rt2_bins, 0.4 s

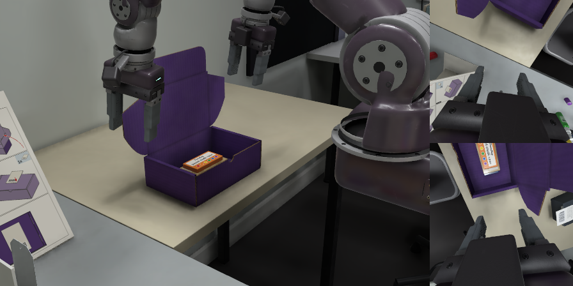R 524 -138 216, 16 5 -99, 99 -3 16, 64. L 503 230 205, 15 -1 -99, -96 -24 -15, 65. Base. Camera -154 782 543, 59 -70 -40, -77 -64 -1

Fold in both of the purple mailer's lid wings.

0 179 123 129 129 124 131 82 188 78 140 132 118 84 79 128 128 128
